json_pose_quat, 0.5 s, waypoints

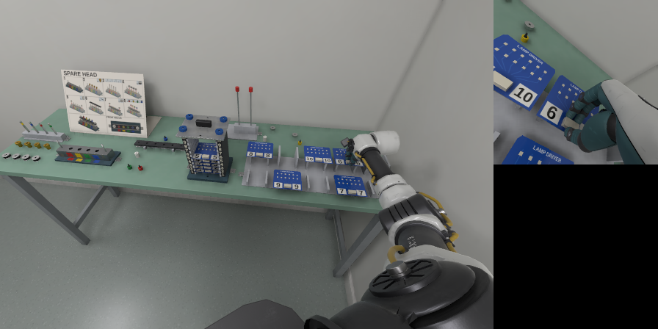R 437 -713 81, 4 -3 -100, 82 -58 5, 10, tips 15 34 125, 24 59 125, 6 59 125, -10 40 64, -21 39 58. Base. Head -28 45. Camera 65 -44 713, 62 -33 -71, -47 -88 0
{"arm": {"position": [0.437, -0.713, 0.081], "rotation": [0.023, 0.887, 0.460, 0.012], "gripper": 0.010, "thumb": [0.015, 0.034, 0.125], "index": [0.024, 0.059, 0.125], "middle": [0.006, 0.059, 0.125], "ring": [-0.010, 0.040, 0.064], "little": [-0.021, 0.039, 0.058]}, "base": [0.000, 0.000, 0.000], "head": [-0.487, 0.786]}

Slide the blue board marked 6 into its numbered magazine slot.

{"arm": {"position": [0.436, -0.703, 0.121], "gripper": 0.000, "thumb": [0.017, 0.050, 0.120], "index": [0.022, 0.051, 0.123], "middle": [0.006, 0.052, 0.123], "ring": [-0.010, 0.040, 0.059], "little": [-0.020, 0.039, 0.055]}}
